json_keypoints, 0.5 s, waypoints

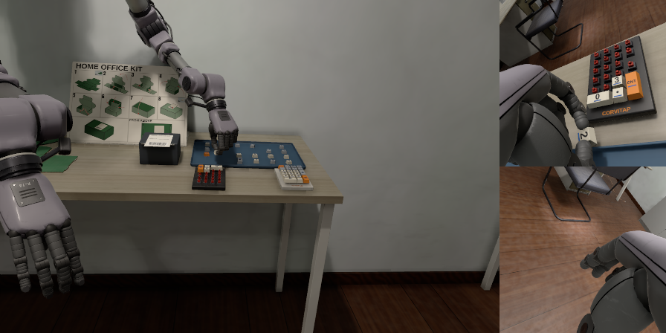R 611 -158 93, 0 0 -100, 100 0 0, 96, tips 15 -12 123, 26 105 124, 5 106 125, -16 106 122, -40 102 103. L 300 434 49, -1 -1 -100, -96 26 1, 3, tips 15 -33 108, 22 -58 110, 5 -43 70, -11 -40 62, -27 -38 56. Base. Camera 1139 -298 460, -64 67 -38, 70 71 6
{"right": {"points": [610.9, -158.5, 213.2, 552.8, -158.5, 93.2, 668.8, -158.5, 93.1], "thumb": [15.0, -12.0, 123.1], "index": [25.9, 105.4, 124.4], "middle": [5.0, 106.3, 125.3], "ring": [-16.1, 106.2, 121.7], "little": [-39.7, 102.0, 103.2]}, "left": {"points": [301.9, 434.3, 168.6, 289.2, 436.7, 48.7, 311.7, 430.6, 48.5], "thumb": [15.3, -32.5, 108.2], "index": [21.9, -58.1, 110.0], "middle": [5.0, -43.5, 70.4], "ring": [-11.4, -40.3, 62.5], "little": [-27.1, -37.6, 56.4]}, "base": [0.0, 0.0, 0.000]}

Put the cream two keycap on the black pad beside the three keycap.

{"right": {"points": [611.1, -158.3, 213.2, 553.1, -158.3, 93.2, 669.1, -158.3, 93.2]}, "left": {"points": [328.5, 399.9, 168.9, 319.4, 395.6, 48.9, 337.9, 404.9, 49.0], "thumb": [16.3, -34.4, 108.0], "index": [21.9, -56.2, 109.1], "middle": [5.0, -43.4, 70.7], "ring": [-11.4, -40.3, 62.4], "little": [-27.1, -37.7, 56.3]}, "base": [0.0, 0.1, 0.000]}
